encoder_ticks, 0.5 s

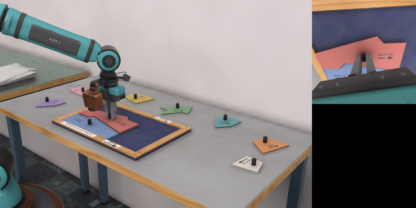R joints 51 -10 124 0 67 130, 350 -357 33, 0 0 -100, -2 -100 0, 13. Camera -720 -1169 586, 81 46 -36, 50 -87 0
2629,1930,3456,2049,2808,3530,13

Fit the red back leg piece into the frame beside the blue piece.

2631,1927,3462,2049,2804,3527,0
